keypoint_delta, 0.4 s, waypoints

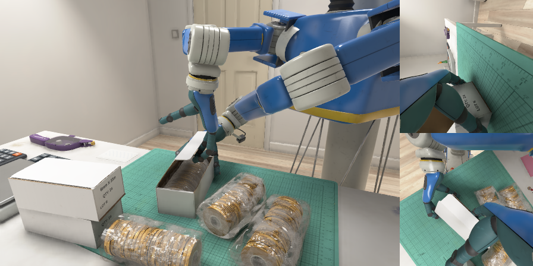R -51 217 556, -71 67 23, 65 74 -14, 96, tips 15 -12 123, 21 105 124, 4 106 125. L -19 344 637, -20 65 -74, 96 0 -27, 96, tips 15 13 123, 21 -104 125, 4 -96 125. Camera 1124, -1 35 94, 100 3 0

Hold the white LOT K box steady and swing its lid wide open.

R440471516501500500501500500i500500500 L500500499487501504513501497t500489503i500506502m500503500
